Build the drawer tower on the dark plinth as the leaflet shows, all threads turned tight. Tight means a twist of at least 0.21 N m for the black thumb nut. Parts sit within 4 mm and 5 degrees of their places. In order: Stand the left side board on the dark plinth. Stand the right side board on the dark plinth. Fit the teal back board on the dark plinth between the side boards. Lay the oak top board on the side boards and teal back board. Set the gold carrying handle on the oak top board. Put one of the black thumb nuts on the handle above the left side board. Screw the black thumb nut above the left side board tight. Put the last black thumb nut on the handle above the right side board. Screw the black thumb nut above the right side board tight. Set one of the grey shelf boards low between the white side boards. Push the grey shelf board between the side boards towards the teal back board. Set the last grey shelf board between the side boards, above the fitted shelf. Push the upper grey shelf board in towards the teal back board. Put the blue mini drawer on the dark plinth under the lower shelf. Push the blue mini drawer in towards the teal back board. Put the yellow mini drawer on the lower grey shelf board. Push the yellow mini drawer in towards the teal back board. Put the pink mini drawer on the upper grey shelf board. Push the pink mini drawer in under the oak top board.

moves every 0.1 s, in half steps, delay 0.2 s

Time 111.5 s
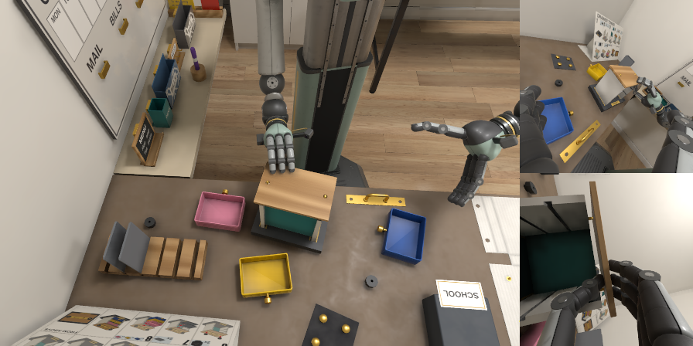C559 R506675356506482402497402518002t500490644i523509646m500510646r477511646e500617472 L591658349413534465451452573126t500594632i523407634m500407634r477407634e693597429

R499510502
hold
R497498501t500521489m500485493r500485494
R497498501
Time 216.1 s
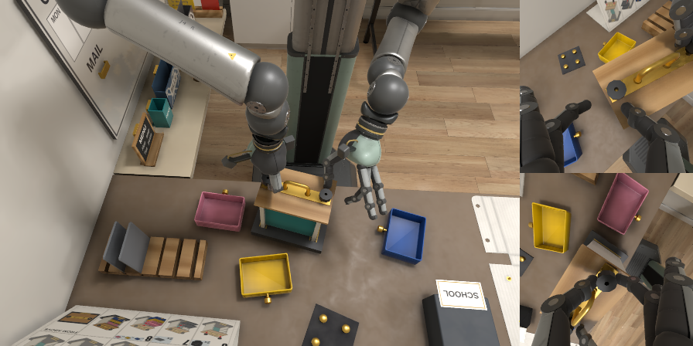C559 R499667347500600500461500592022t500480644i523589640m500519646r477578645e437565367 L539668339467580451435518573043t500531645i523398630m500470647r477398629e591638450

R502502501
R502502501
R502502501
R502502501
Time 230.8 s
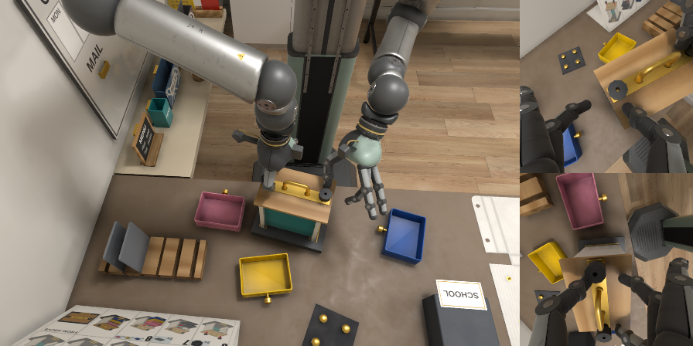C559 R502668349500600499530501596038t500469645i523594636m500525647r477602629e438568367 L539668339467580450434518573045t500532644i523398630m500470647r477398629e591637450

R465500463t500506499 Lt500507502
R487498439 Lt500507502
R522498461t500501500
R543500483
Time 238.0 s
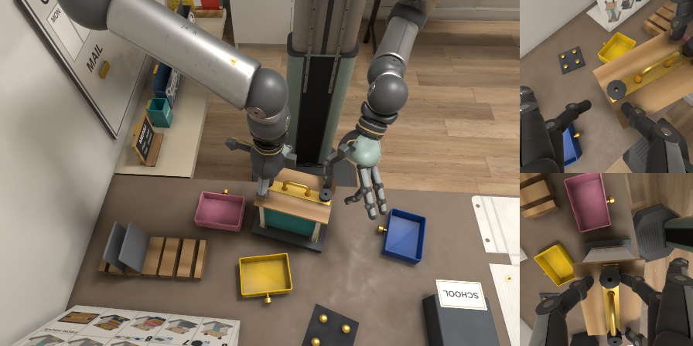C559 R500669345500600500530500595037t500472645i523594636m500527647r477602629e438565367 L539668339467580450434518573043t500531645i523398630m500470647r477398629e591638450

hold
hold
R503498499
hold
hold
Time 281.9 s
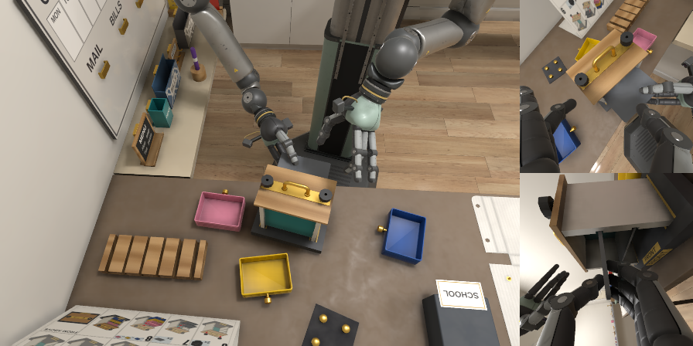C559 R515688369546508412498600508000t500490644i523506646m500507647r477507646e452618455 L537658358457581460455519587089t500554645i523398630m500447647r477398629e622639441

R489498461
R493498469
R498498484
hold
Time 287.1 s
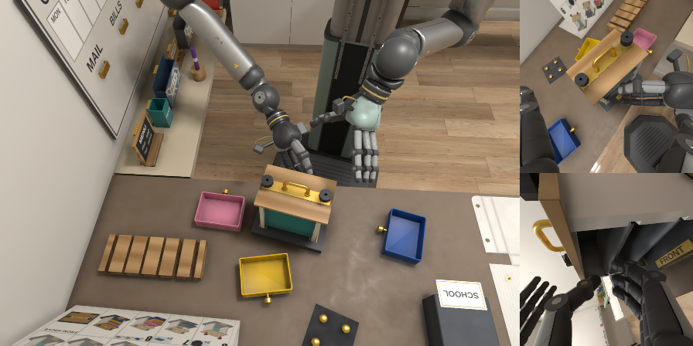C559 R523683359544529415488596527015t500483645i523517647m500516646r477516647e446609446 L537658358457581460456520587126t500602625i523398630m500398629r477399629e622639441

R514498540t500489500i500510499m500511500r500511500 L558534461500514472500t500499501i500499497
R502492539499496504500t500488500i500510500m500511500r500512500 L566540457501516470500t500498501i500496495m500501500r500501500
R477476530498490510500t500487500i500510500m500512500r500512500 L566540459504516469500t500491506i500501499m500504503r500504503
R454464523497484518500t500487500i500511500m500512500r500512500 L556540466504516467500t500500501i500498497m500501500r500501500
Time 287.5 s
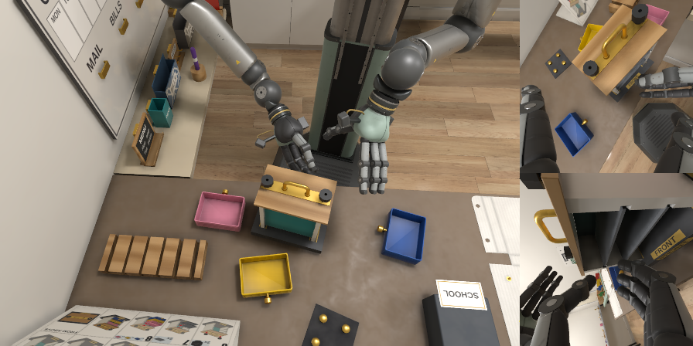C559 R525683366545529416488596527036t500473645i523528646m500527646r477527647e444609450 L547664351469588463467527591126t500598629i523404634m500402632r477402632e624639435

R445456526496480522500t500487500i500511500m500512500r500512500 L550536470504518467500t500501500i500499499
R446454528495476524500t500487500i500512500m500512500r500512500 L544534476505518470500i500501500
R452456528494474526500t500487500i500512500m500512500r500512500e451420520 L540532481507518471500t500502499i500501501
R459458527492474525500t500489500i500511500m500510500r500510500 L536530486509518471500t500501499
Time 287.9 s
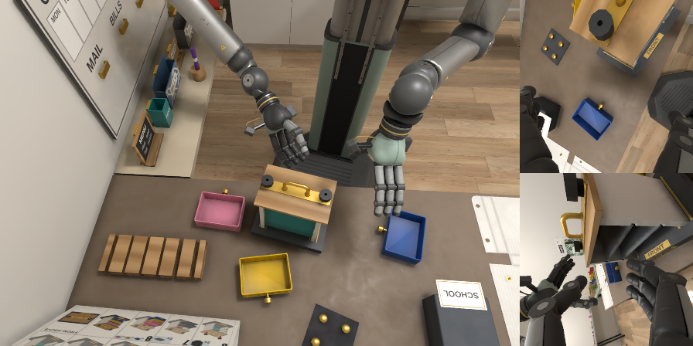C559 R515675372550534420471593522064t500458645i523541646m500541647r477541647e432594455 L559673343486594469487529595126t500596631i523402631m500404632r477404633e628638425

R467462524492472525500i500507500m500507500 L532528485509518471500
R473468519492472525500 L530530484509520471500
R482472514491472522500 L533534483511518472500
R486474509491470522500 L535536482513518473500
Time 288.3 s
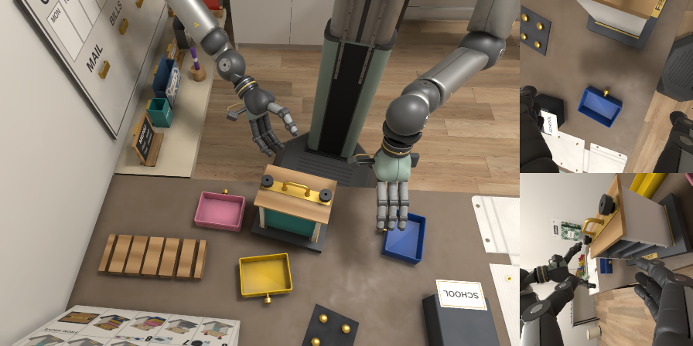C559 R506667377558541429450586509087t500447645i523552647m500552647r477552647e425579460 L566681340504597476506524597126t500597630i523403632m500404633r477404633e629637415

R490476505491470522500 L537538478514518475500
R492480499489470522500 L538542474513516477500
R497482492490470520500 L536542473513514479500
R498482484491470518500 L530538478511512483500
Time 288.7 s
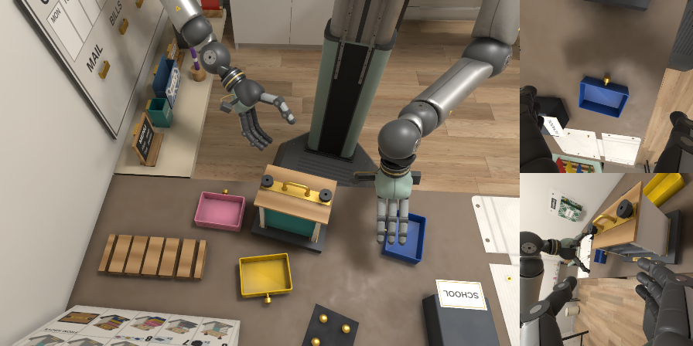C559 R503662379565546440436577490089t500446645i523553647m500553647r477552647e423571462 L574689335521596484523511597126t500597630i523403632m500404633r477404633e627635407

R498484478489470517500 L523532485507510488500
R495484468487470516500 L516522493505506493500
R494482461487470516500e505478448
R490480453487470516500e509466433
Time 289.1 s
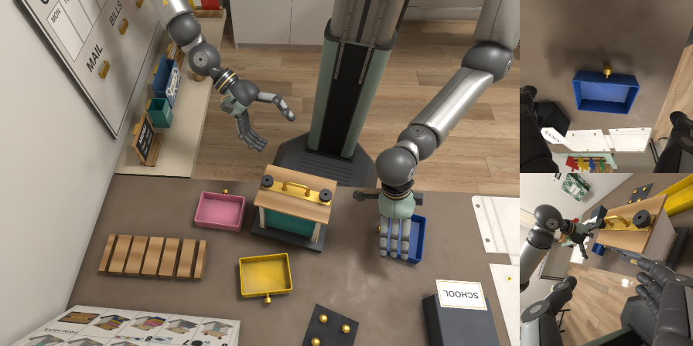C559 R502659376570551450431567472089t500446645i523553647m500553647r477552647e422568458 L580697331531594488532501595126t500597630i523403632m500404633r477404633e625634402

R487478445488468515500e517452412
R479476444489470513500e523442410 L504500501
R472470446489474513500e523442425
R471468459492480510500e521456448
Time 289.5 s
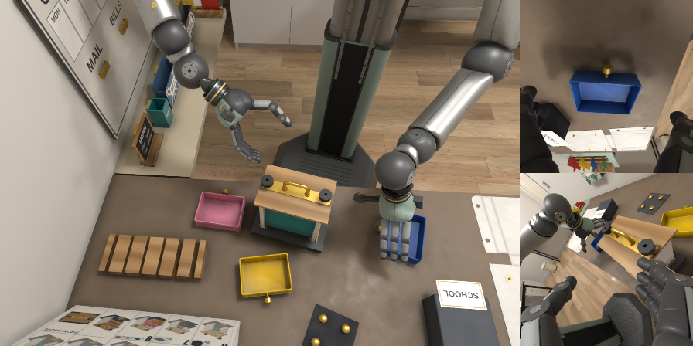C559 R499655365575555463435554447089t500446645i523553647m500553647r477552647e426557440 L580698330532594489533500595126t500597630i523403632m500404633r477404633e625633402

R474468473493484506500e517464462
R481478488494490504500 L501498503
R491488494
hold
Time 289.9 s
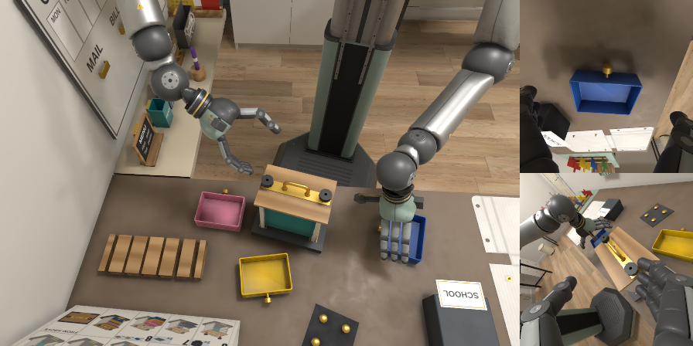C559 R493649356576557471440547435089t500446645i523553647m500553647r477552647e429549432 L581698330532594489533500595126t500597630i523403632m500404633r477404633e625634402

hold
hold
hold
R503498503
hold
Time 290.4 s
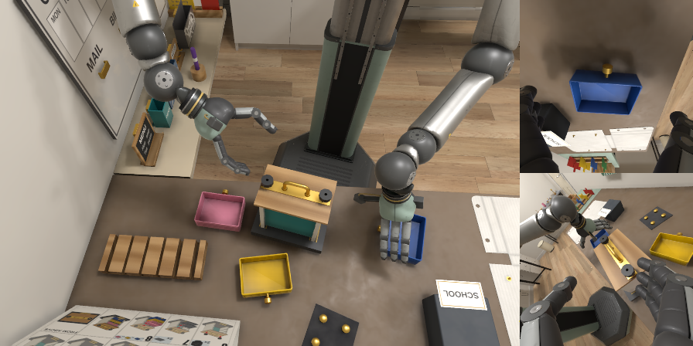C559 R492648356576558471440546434089t500446645i523553647m500553647r477552647e429549432 L581698330532594489533500595126t500597630i523403632m500404633r477404633e625634402

hold
hold
L502516501500502500500t500497503i500503501m500504502r500504502
L504534500t500494506i500506504m500507505r500507505
L508540497t500490508i500509506m500510507r500510507
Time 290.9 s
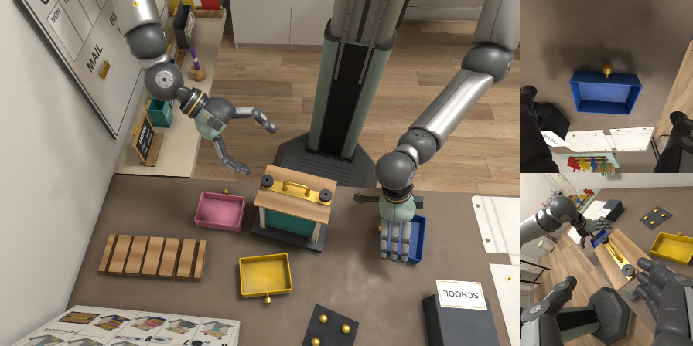C559 R492648356576558471440546434089t500446645i523553647m500553647r477552647e429549432 L581698330532594489533500595126t500597630i523403632m500404633r477404633e625634402

L512540496498500499500t500488508i500511507m500511508r500511508
L512532498t500487508i500509506m500511507r500511507
L511522500t500488508i500509506m500511507r500511507
L506510500t500490506i500510506m500511505r500512505
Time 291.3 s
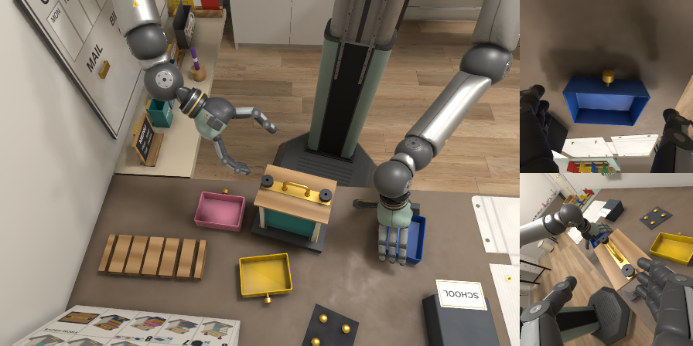C559 R492648356576558471440546434089t500446645i523553647m500553647r477552647e429549432 L582707329533594488533500594126t500587638i523414639m500415640r477415640e624634401

Lt500490504i500511505m500512503r500512503
L502500501t500489502i500512503m500512501r500511501
Lt500493501i500511501m500506500r500506500
Lt500502499i500506500m500500501r500500501
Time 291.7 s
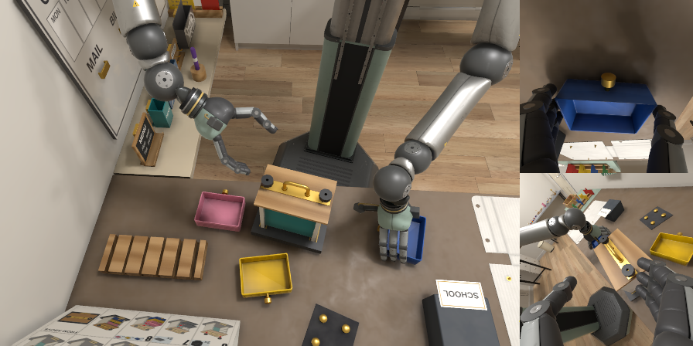C559 R492648356576558471440546434089t500446645i523553647m500553647r477552647e429549432 L583710329533594488533500594126t500575644i523425646m500430646r477430646e624634401

Lt500504500i500501501m500504502r500504502
Lt500491504i500505502m500510502r500510502
Lt500478507i500513504m500515502r500514502
Lt500473507i500514503m500514502r500513502
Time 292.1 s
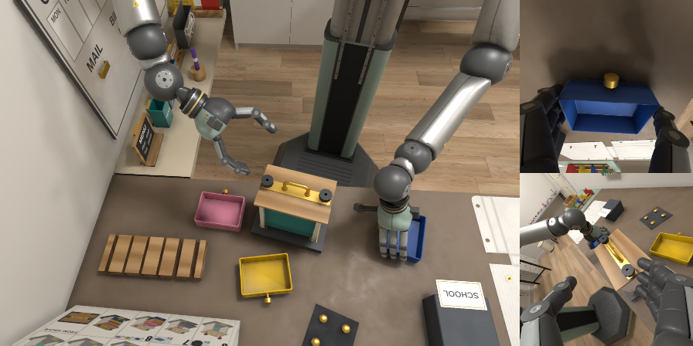C559 R492648356576558471440546434089t500446645i523553647m500553647r477552647e429549432 L583710329532594488533500594125t500577644i523433647m500434647r477434647e624634401

Lt500469508i500516502m500517502r500516502
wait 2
L502480501t500471507
L502460501499502502500
L499458508499508502500
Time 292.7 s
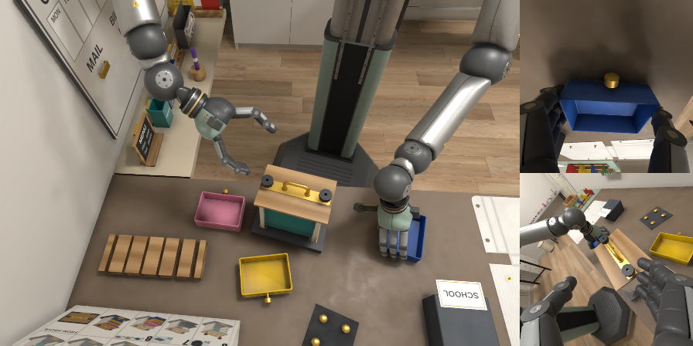C559 R492648356576558471440546434089t500446645i523553647m500553647r477552647e429549432 L583709329533594489533500594122t500575645i523434647m500434647r477435647e624634401

L491466522501516503500
L476472544503524503500
L464476565505530504500
L454478579505534504500
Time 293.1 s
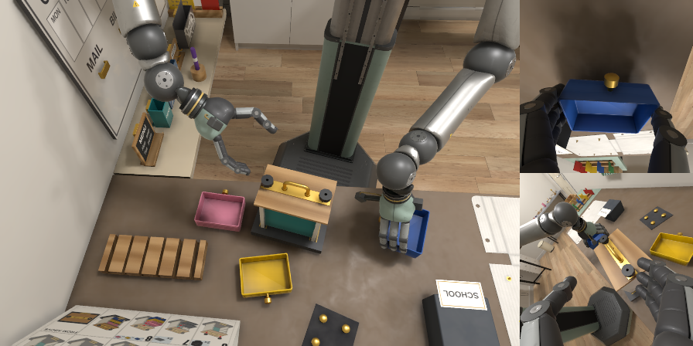C559 R493648356576558471440546434089t500446645i523553647m500553647r477552647e429549432 L580701334529595486544500590122t500575645i523434647m500434647r477434647e628635406

L450480583503536503500
L449484585503536503500
L450486583503536503500
L450490577503536503500
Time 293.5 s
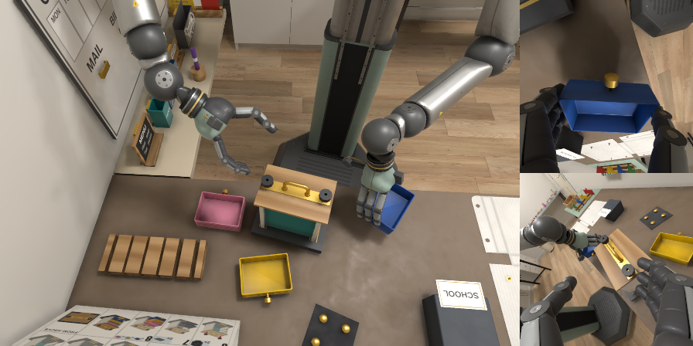C559 R492648356576558471440546434089t500446645i523553647m500553647r477552647e429549432 L569697352522596481566499575122t500575645i523434647m500434647r477435647e632636413

L451492571503536503500
L451494564501534503500
L451498558499534502500
L450502549499536502500
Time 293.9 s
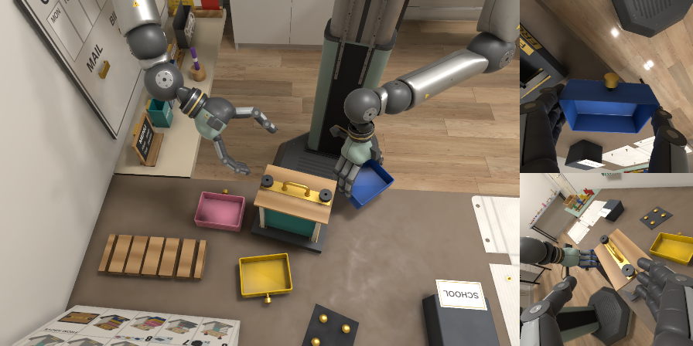C559 R492648356576558471440546434089t500446645i523553647m500553647r477552647e429549432 L557695368514596477584500554122t500575645i523434647m500434647r477435647e633637416

L449502542499536502500
L450504534499536502500
L449508525497536501500
L448510516497536501500
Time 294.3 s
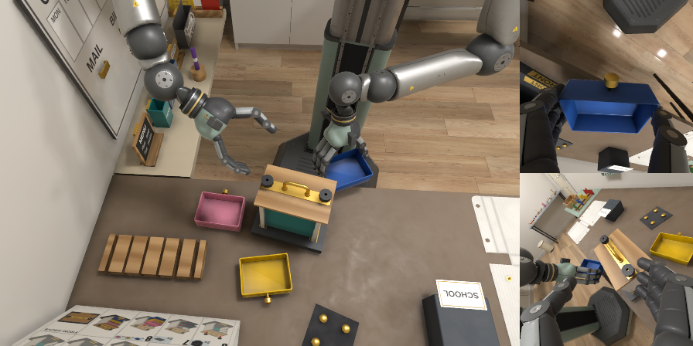C559 R492648356576558471440546434089t500446645i523553647m500553647r477552647e429549432 L545696377507596473596501529122t500575645i523434647m500434647r477435647e630637412

L447510509497536501500
L446510500496534500500
L449512493494534500500
L458510488496530500500
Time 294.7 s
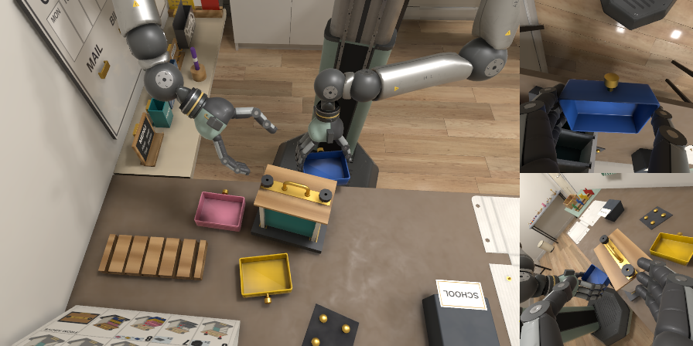C559 R492648356576558471440546434089t500446645i523553647m500553647r477552647e429549432 L533699379499595469600501502122t500575645i523434647m500434647r477435647e623635406

L467508485496526499500
L478504489496520499500
L490500494497516501500
L497498497
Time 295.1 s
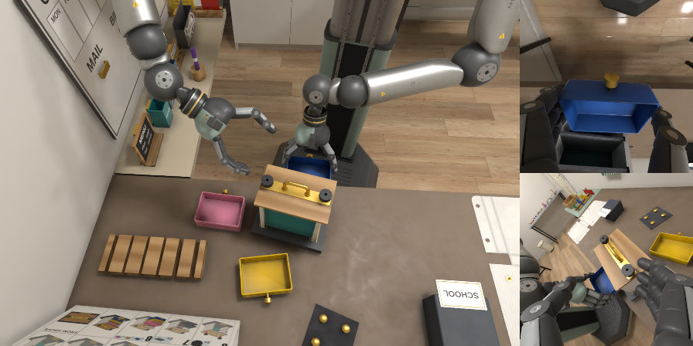C559 R492648356576558471440546434089t500446645i523553647m500553647r477552647e429549432 L525701376495594467599500483122t500575645i523434647m500434647r477435647e618634402

hold
hold
hold
hold
hold
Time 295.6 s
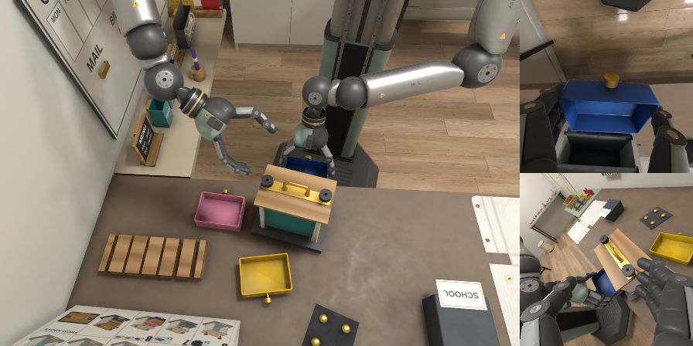C559 R492648356576558471440546434089t500446645i523553647m500553647r477552647e429549432 L524701375492594467598500478122t500575645i523434647m500434647r477435647e617633400

Lt500472507m500518502r500517502
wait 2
L496504500
L490510498501502498500
L491508490
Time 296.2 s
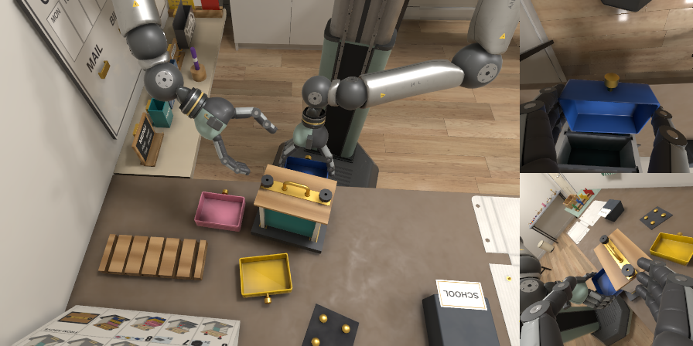C559 R492648356576558471440546434089t500446645i523553647m500553647r477552647e429549432 L524701375492594467598500478122t500575645i523434647m500435646r477435646e617633400

L494504483
L494500483499502502500
L494498487499506502500
L500498489500510500500
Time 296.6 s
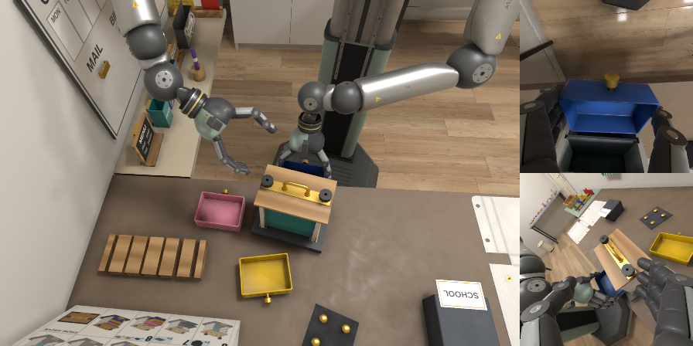C559 R492648356576558471440546434089t500446645i523553647m500553647r477552647e429549432 L521703372493594467597500477122t500575645i523434647m500435646r477435646e614632399

L504496489500510500500
L503496482500506500500
L500496478500504500500
L497498475
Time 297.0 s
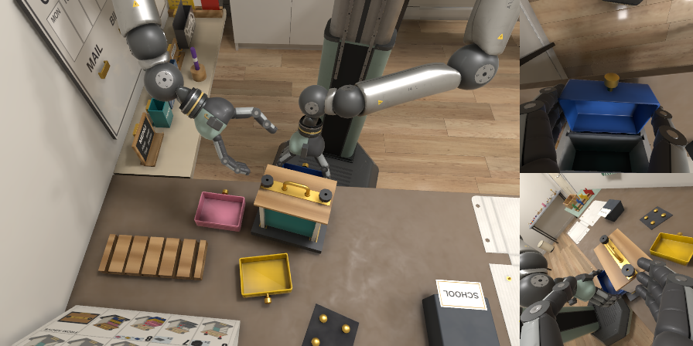C559 R492648356576558471440546434089t500446645i523553647m500553647r477552647e429549432 L521703369491594468596499471122t500575645i523434647m500435646r477435646e614632398

L495498474
L498498484
hold
hold
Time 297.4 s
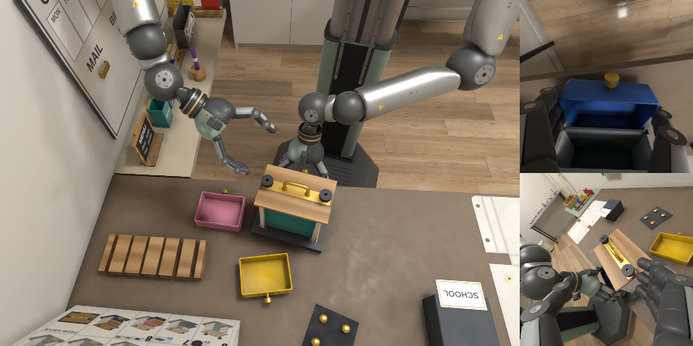C559 R492648356576558471440546434089t500446645i523553647m500553647r477552647e429549432 L520703364490594468595499470122t500575645i523434647m500435646r477435646e612631396

hold
Lt500487505i500508502m500509502r500509502
Lt500499500i500500501m500500501r500500501
Lt500500501i500499500m500499500r500499500
Lt500500501
Lt500500501i500499500m500499500r500499500
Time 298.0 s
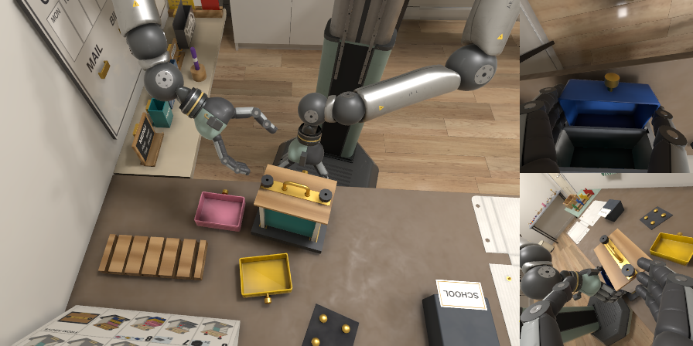C559 R492648356576558471440546434089t500446645i523553647m500553647r477552647e429549432 L520703364490594468595499470125t500576644i523433647m500433646r477433647e613631396

Lt500499500
Lt500503497i500495500m500495500r500495500
Lt500508495i500490498m500490498r500489498
Lt500511492i500488495m500487495r500487495
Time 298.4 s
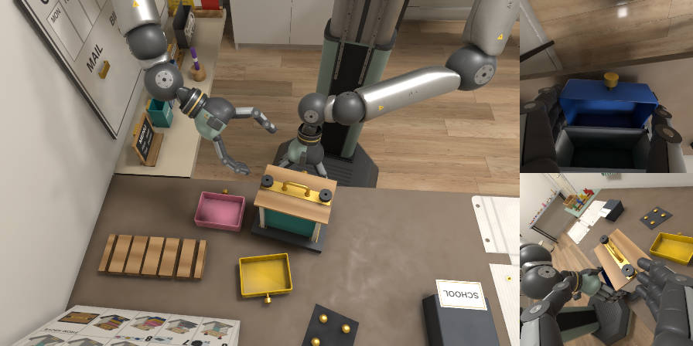C559 R492648356576558471440546434089t500446645i523553647m500553647r477552647e429549432 L520702364490594468595499470126t500577644i523431647m500431646r477431646e613631396

Lt500511492i500488493m500488493r500488493
Lt500507495m500491495r500492495
Lt500503498
hold
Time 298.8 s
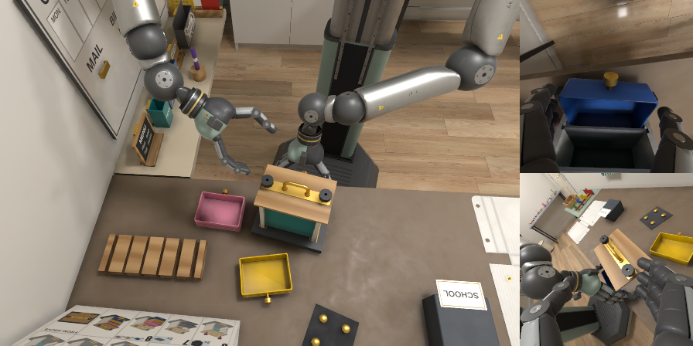C559 R492648356576558471440546434089t500446645i523553647m500553647r477552647e429549432 L520702364490594468595499470126t500587637i523418641m500418641r477417641e613631396

Lt500498501
hold
L502500501t500499501
hold
hold
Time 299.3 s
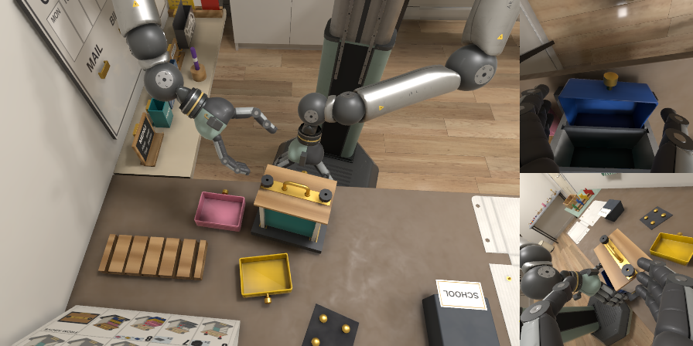C559 R492648356576558471440546434089t500446645i523553647m500553647r477552647e429549432 L520703364490594468595499470126t500588637i523415639m500414639r477414640e613631396

L505498509
L508498523
L513498537
L516498547
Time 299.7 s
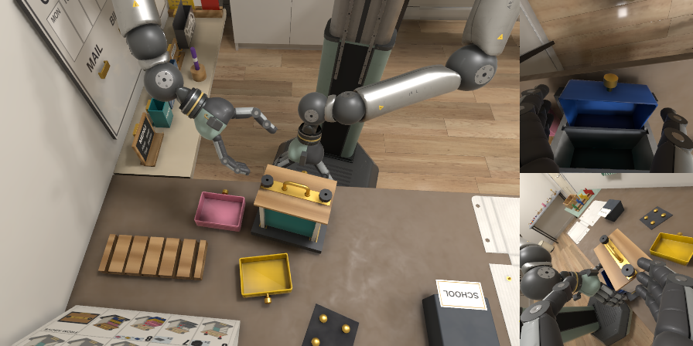C559 R492648356576558471440546434089t500446645i523553647m500553647r477552647e429549432 L521703366490594468595500470126t500588637i523414639m500414639r477414640e613632397

L518498552
L518496552
L505500541497500501500
L484506519492500503500
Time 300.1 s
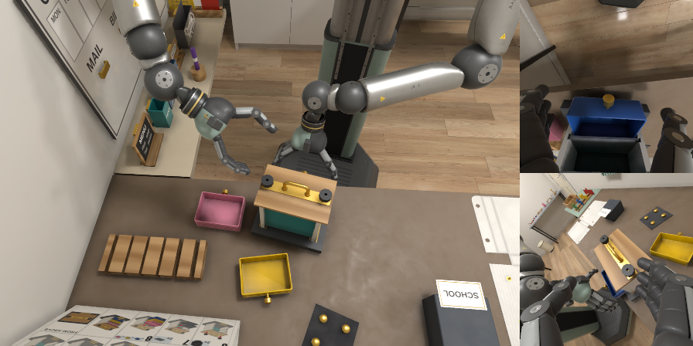C559 R492648356576558471440546434089t500446645i523553647m500553647r477552647e429549432 L524702376490594468595499470126t500588637i523414639m500414639r477414640e618633399

L469508503488500504500
L464510499488500504500
L464510499488500504500
L463508501488500504500
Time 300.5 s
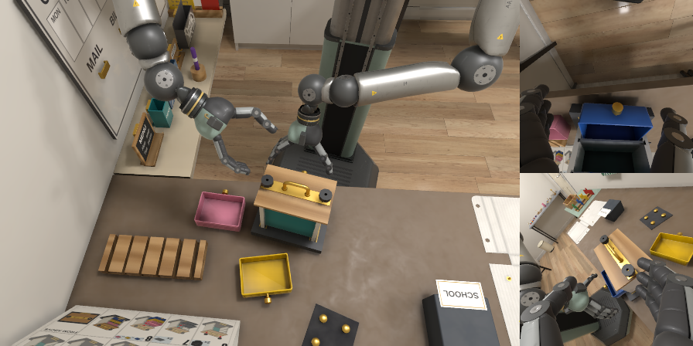C559 R492648356576558471440546434089t500446645i523553647m500553647r477552647e429549432 L519704378488592461595500470126t500588637i523414639m500414639r477414640e615631395

L466508499487500506500
L464508499487500506500
L469506486490500503500
L475500466495500502500
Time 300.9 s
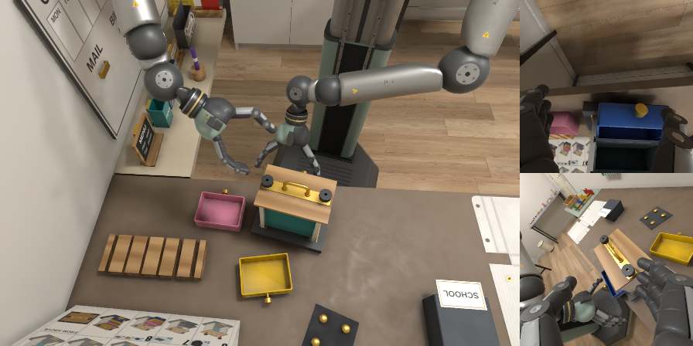C559 R492648356576558471440546434089t500446645i523553647m500553647r477552647e429549432 L510707377486586452596499471126t500588637i523414639m500414639r477414640e602626390

L483498450497502501500
L484496442
L488496448500500500500
L491498462
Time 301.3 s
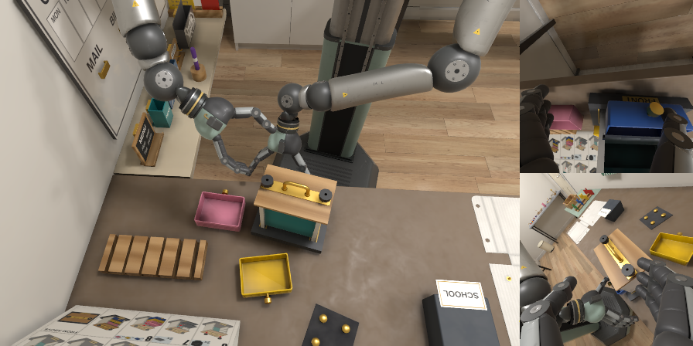C559 R492648356576558471440546434089t500446645i523553647m500553647r477552647e429549432 L505707367485585449595499470126t500588637i523414639m500414639r477414640e597624388

L493498474
L495496481
L498496488
Lt500499501
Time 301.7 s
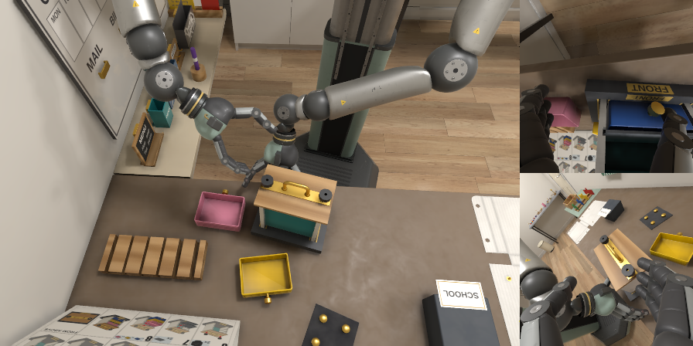C559 R492648356576558471440546434089t500446645i523553647m500553647r477552647e429549432 L503707361485585449595499470126t500588637i523414639m500414639r477414640e596623388

hold
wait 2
Lt500498501
L503498497
hold
